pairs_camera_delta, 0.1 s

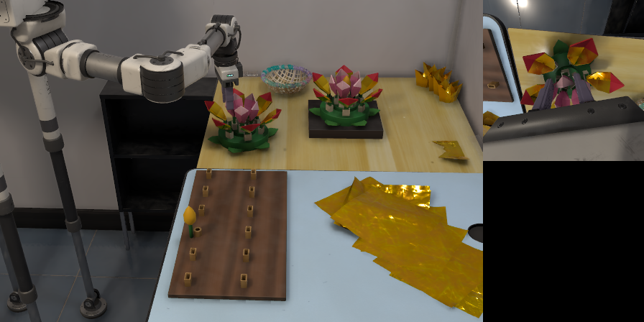R -39 -171 1800, 4 85 53, -23 -51 83, 39. Base. Camera 942, -3 -84 -54

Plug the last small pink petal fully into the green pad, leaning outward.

position x=+0 y=+0 z=+0 grip=+5 | base forward=+0 left=+0 turn_left=+0.0
